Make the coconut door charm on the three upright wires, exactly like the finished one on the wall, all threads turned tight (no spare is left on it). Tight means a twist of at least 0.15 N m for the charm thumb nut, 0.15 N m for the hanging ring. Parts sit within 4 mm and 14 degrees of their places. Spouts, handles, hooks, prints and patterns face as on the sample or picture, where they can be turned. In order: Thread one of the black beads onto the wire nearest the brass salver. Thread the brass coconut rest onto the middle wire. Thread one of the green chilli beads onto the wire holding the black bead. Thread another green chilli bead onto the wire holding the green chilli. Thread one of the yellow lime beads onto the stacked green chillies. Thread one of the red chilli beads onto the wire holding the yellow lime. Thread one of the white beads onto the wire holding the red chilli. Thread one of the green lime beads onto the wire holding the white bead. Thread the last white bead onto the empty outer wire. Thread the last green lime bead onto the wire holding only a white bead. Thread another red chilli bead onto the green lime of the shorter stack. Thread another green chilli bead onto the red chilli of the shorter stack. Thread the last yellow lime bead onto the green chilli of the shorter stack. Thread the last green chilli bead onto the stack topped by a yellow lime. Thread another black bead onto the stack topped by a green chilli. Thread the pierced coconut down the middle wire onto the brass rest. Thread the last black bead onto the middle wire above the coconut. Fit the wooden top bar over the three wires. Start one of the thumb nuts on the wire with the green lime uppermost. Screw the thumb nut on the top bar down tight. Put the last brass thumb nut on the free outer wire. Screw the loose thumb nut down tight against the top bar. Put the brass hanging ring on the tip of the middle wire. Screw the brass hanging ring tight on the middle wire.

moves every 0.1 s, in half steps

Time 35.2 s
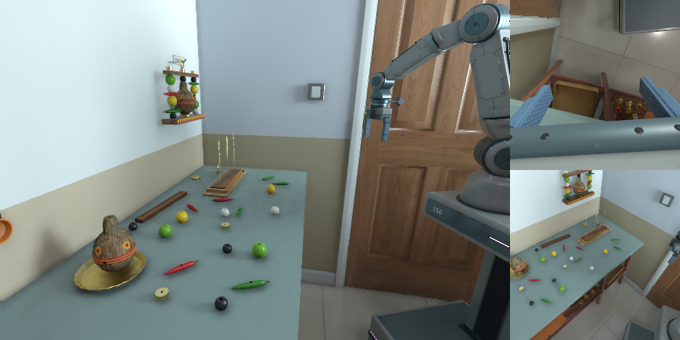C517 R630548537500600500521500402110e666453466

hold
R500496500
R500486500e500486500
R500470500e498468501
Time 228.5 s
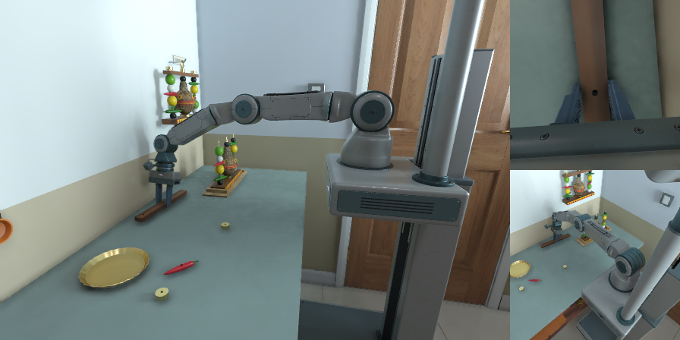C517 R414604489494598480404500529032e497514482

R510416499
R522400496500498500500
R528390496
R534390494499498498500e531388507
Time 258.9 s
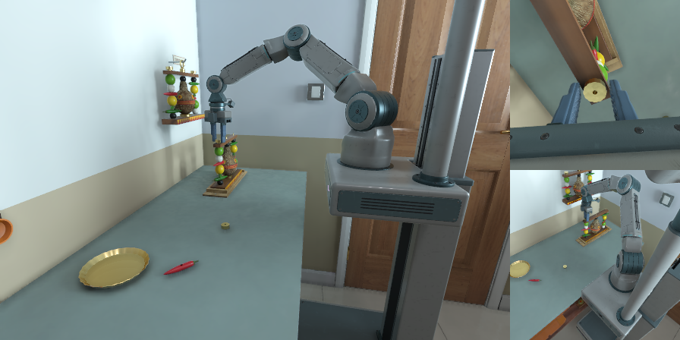C517 R463552535500600500591500459036e541458517

R500500500500380500500
R500500500500380500500
R500500500500380500500
R500500500500378500500e514528531
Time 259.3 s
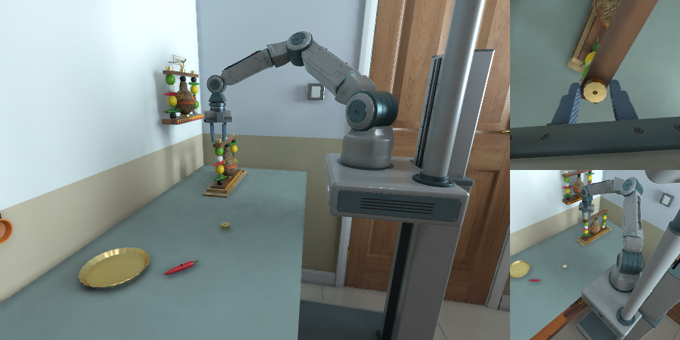C517 R463552535500600500589500546036e544462522

R500502500500378500500
R500502500500388500500
R499500498500430500500
R500500500500474500500
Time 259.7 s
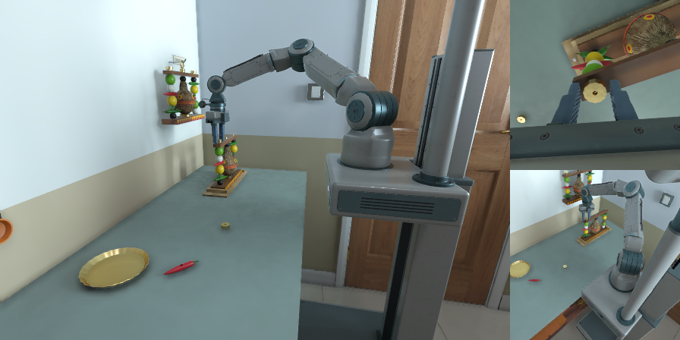C517 R463553535500600500543500590036e547467527

hold
R500500500
R499500498500500500464
hold
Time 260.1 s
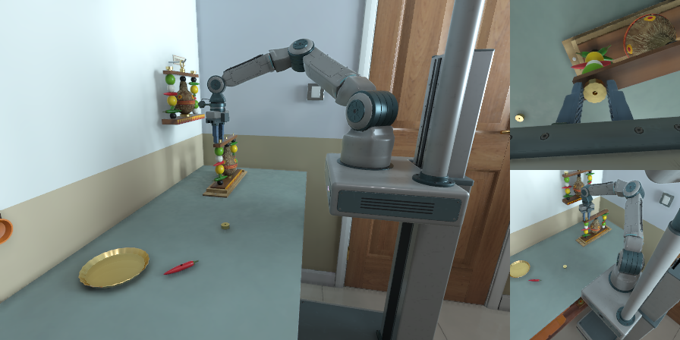C517 R463553535500600500542500591025e547467527

hold
R500498500
R500498500500508500500
R500498500500550500500
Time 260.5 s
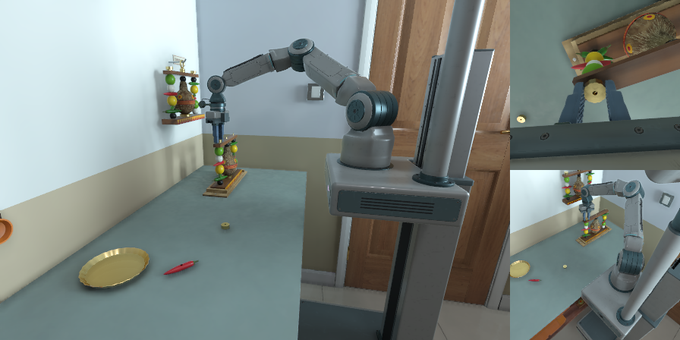C517 R463553535500600500548500588025e547467527

R500498500500596500500e491484484
R500498500500618500500
R500498500500620500500
R500498500500620500500
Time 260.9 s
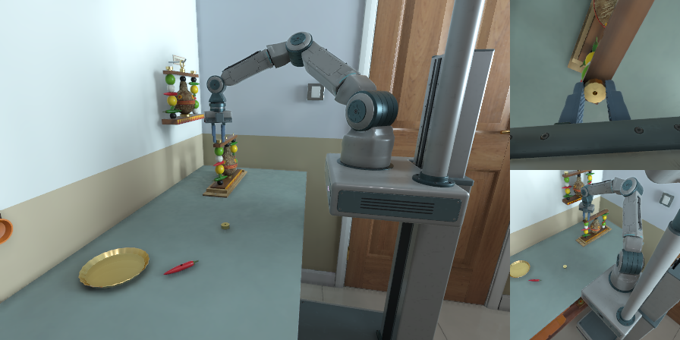C517 R463553535500600500598500522025e544462523

R500498500500622500500
R500498500500622500500
R500498500500622500500e488482474
R500498500500620500500
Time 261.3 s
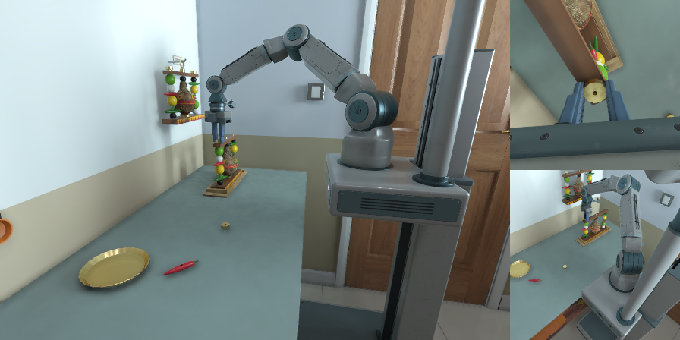C517 R463553535500600500577500437025e541458516

R500498500500620500500
R500498500500622500500
R500498500500622500500
R500498500502620499500
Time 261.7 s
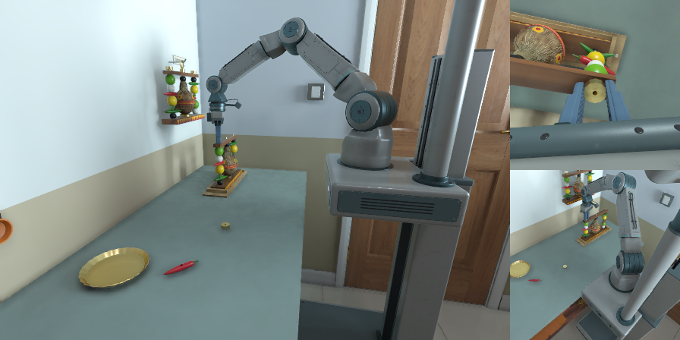C517 R463553535500600500499500400025e537454510

R500498500502620499500
R500498500500620500500e484492474
R500498500500622500500
R500498500500622500500
